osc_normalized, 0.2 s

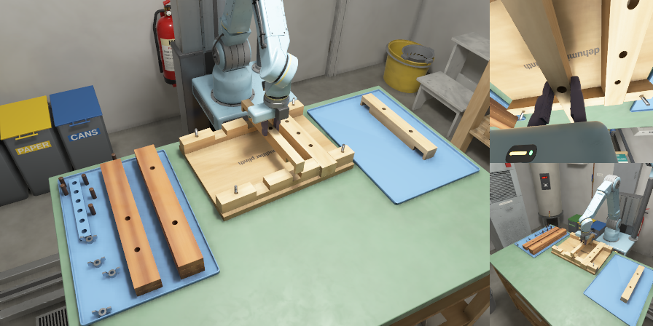R 467 -42 111, 0 0 -100, -5 100 0, 26. Base. Camera 1235 -483 821, -66 30 -69, 41 91 0

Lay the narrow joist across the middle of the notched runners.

[0.001, -0.002, -0.067, 0.000, 0.000, 0.000, 1.00, 0.000, 0.000, 0.000]
